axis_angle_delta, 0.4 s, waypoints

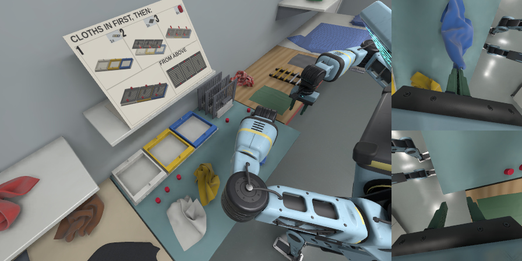R 412 -212 149, -1 0 -100, 100 0 -1, 46. L 438 150 156, 0 2 -100, -100 0 0, 2. Base. Camera 282 596 821, 50 -42 -76, -71 -69 -9

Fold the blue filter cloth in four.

right position: 0.0 0.0 0.0; rotation: -0.73 0.68 -0.08 0.1
left position: -0.3 4.2 -4.1; gripper: 0.1
base: 0.0 0.0 0.0
